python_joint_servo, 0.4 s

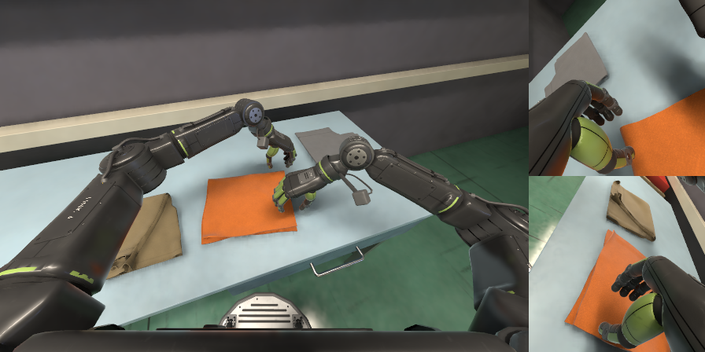R joints 58 47 -60 116 96 -68 -35, 370 -81 933, -1 9 -100, -8 99 9, 45, tips 15 17 125, 21 77 125, 4 77 125, -12 78 122, -28 79 110. L joints 79 12 -77 68 90 -65 -27, 544 -53 933, -1 6 -100, -21 98 6, 46, tips 15 -16 124, 21 -77 126, 4 -77 125, -13 -78 122, -28 -79 109. Torso joints 411. Base. Head 0 49. Camera 101 -1 1377, 66 0 -75, 0 -100 0
right.servo_j([1.013, 0.828, -1.051, 2.029, 1.683, -1.194, -0.614])
right.gripper.move(0.045)
right.move_thumb(0.015, 0.017, 0.125)
right.move_index(0.021, 0.077, 0.125)
right.move_middle(0.004, 0.077, 0.125)
right.move_ring(-0.012, 0.078, 0.122)
right.move_little(-0.028, 0.079, 0.110)
left.servo_j([1.375, 0.211, -1.345, 1.187, 1.572, -1.128, -0.463])
left.gripper.move(0.046)
left.move_thumb(0.015, -0.016, 0.124)
left.move_index(0.021, -0.077, 0.126)
left.move_middle(0.004, -0.077, 0.125)
left.move_ring(-0.013, -0.078, 0.122)
left.move_little(-0.028, -0.079, 0.109)
torso.move(0.411)
base.move(0.000, 0.000, 0.000)
head.move(0.001, 0.850)

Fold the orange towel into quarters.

right.servo_j([0.934, 0.794, -1.085, 1.954, 1.653, -1.159, -0.760])
left.servo_j([1.306, 0.131, -1.341, 1.033, 1.579, -1.100, -0.625])
left.move_little(-0.028, -0.080, 0.109)
head.move(0.003, 0.850)
